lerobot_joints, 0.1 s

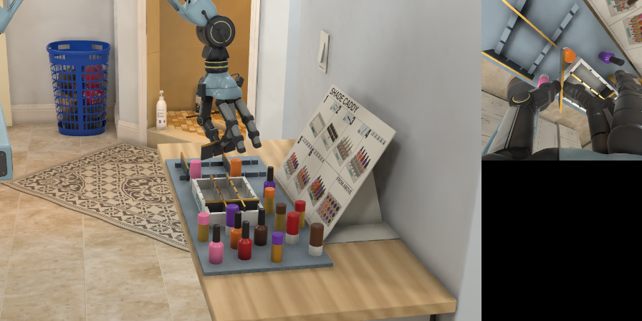R joints -19 32 -17 107 5 41 62, 697 36 143, 3 -10 -99, 48 -87 10, 0, tips 0 -12 175, 30 101 173, 0 9 178, -30 101 173. Torso joints 547. Camera 105 -1649 738, 34 88 -34, 94 -35 4
{"j1.pos": -19.3, "j2.pos": 31.9, "j3.pos": -17.4, "j4.pos": 107.3, "j5.pos": 5.0, "j6.pos": 40.9, "j7.pos": 62.0, "grip.pos": 0, "thumb_x.pos": 0.0, "thumb_y.pos": -12.1, "thumb_z.pos": 175.4, "index_x.pos": 30.3, "index_y.pos": 101.5, "index_z.pos": 173.2, "middle_x.pos": 0.0, "middle_y.pos": 9.4, "middle_z.pos": 177.8, "ring_x.pos": -30.3, "ring_y.pos": 101.3, "ring_z.pos": 173.4, "t1.pos": 546.8}

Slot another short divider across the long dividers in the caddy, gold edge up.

{"j1.pos": -20.3, "j2.pos": 32.5, "j3.pos": -22.2, "j4.pos": 107.2, "j5.pos": 7.5, "j6.pos": 43.1, "j7.pos": 72.9, "grip.pos": 0, "thumb_x.pos": 0.0, "thumb_y.pos": -0.6, "thumb_z.pos": 170.7, "index_x.pos": 30.3, "index_y.pos": 95.9, "index_z.pos": 175.8, "middle_x.pos": 0.0, "middle_y.pos": -7.1, "middle_z.pos": 169.3, "ring_x.pos": -30.3, "ring_y.pos": 96.8, "ring_z.pos": 175.9, "t1.pos": 546.8}
